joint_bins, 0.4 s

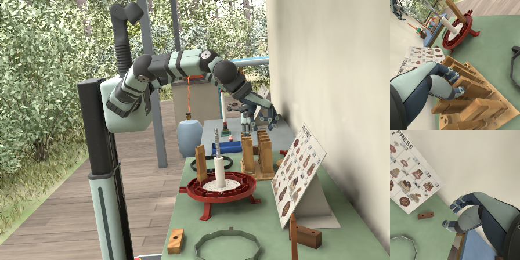R joints 140 48 17 52 35 -42 -69, 576 -547 384, 1 2 -100, 100 0 1, 30, tips 13 18 104, 20 60 105, 5 61 105, -8 34 56. L joints 110 23 25 72 -8 -47 -96, 559 156 166, 0 0 -100, 1 100 0, 12, tips 13 -27 104, 20 -51 105, 5 -52 105, -8 -34 56. Torso joints 755. Base. Camera 466 -1730 686, -8 97 -24, 99 5 -10

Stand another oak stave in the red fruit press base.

128 128 128 128 128 128 128 95 128 128 128 128 128 128 128 128 128 128 128 128 128 128 128 128 128 128 128 0 128 124 127 127 129 128 128 130 128 128 128 128 128 128 128 128
